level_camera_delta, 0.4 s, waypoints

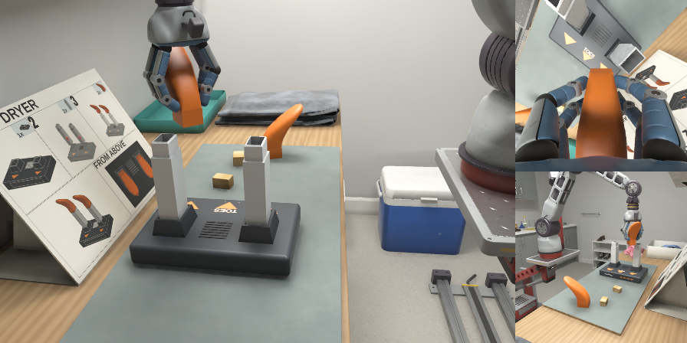R -130 207 748, 0 100 0, -86 0 -51, 32, tips 18 -23 146, 18 25 146, -18 24 146, -18 -24 146. Base. Camera 473, -2 42 91, 100 4 0

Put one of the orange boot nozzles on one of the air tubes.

R474471450499571500485t500522492i500468487m500469487r500531487
